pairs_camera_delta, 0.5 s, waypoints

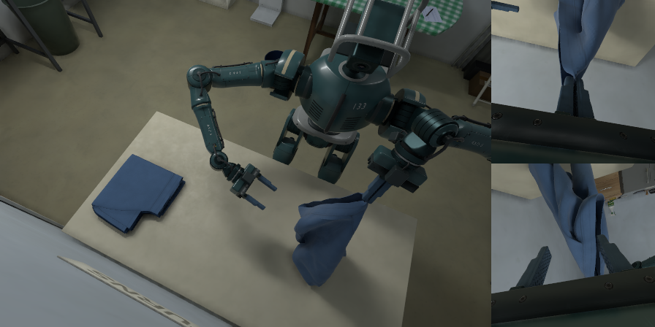R 75 116 925, 80 59 2, 53 -74 41, 70. L 303 81 658, -35 73 58, 85 51 -12, 3. Base. Camera 1915, 4 -47 -88

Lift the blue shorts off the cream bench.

R: position x=+0 y=+0 z=+0 | L: position x=-1 y=+0 z=+1 rotation rx=-0.1 ry=+0.0 rz=+0.1 grip=-1 | base forward=+0 left=+0 turn_left=+0.0
